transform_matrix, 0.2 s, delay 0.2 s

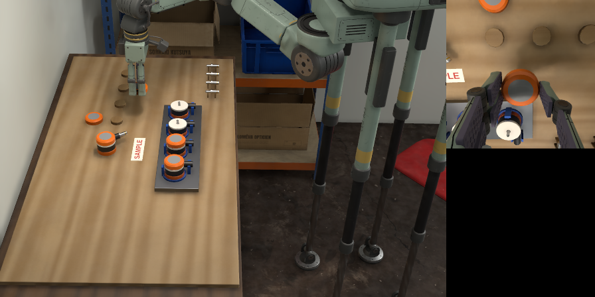R 716 -72 912, 1 -1 -100, -22 -98 0, 48. Base. Camera 808 1553 1932, -16 -78 -61, -98 19 2
matrix: 0.976 -0.220 0.011 0.716 -0.220 -0.976 -0.006 -0.072 0.012 0.004 -1.000 0.912; gripper: 0.048
base: 0.000 0.000 0.000

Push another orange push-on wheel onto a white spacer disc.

matrix: 0.976 -0.220 0.000 0.633 -0.220 -0.976 0.001 -0.035 -0.001 -0.001 -1.000 0.911; gripper: 0.039
